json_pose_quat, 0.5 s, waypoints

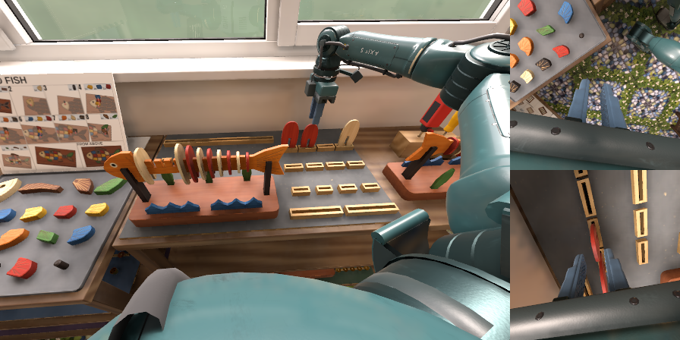R 529 -435 865, 0 0 -100, -94 35 0, 26. L 343 311 990, 1 1 -100, -92 -39 -1, 17. Base. Head -24 45. Camera 104 -33 1173, 65 -29 -71, -41 -91 0
{"right": {"position": [0.529, -0.435, 0.865], "rotation": [0.000, -0.572, 0.820, -0.001], "gripper": 0.026}, "left": {"position": [0.343, 0.311, 0.990], "rotation": [0.005, -0.833, 0.553, 0.000], "gripper": 0.017}, "base": [0.000, 0.000, 0.000], "head": [-0.418, 0.784]}

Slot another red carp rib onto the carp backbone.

{"right": {"position": [0.528, -0.434, 0.829], "rotation": [0.002, -0.572, 0.820, 0.001], "gripper": 0.015}, "head": [-0.417, 0.784]}
